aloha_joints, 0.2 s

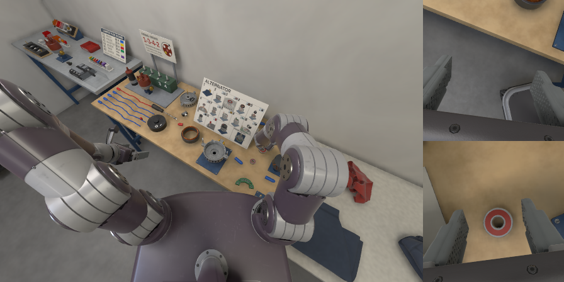R joints 7 24 78 57 72 -22 144, 484 -322 78, 38 -41 -83, -73 -68 0, 64. L joints 49 9 26 129 85 32 30, 341 333 260, 52 -20 -83, -36 -93 0, 94. Torso joints 826. Base. Head 0 58. Camera 12 0 868, 53 0 -85, 0 -100 0
[0.855, 0.150, 0.457, 2.258, 1.480, 0.552, 0.520, 1.00, 0.126, 0.426, 1.364, 0.997, 1.257, -0.384, 2.515, 0.68, 0.826, 0.000, 0.000, 0.000, -0.001, 1.011]

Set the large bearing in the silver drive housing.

[0.855, 0.151, 0.459, 2.257, 1.481, 0.552, 0.518, 1.00, 0.129, 0.452, 1.380, 0.959, 1.243, -0.387, 2.532, 0.68, 0.827, 0.000, 0.000, 0.000, -0.001, 1.011]
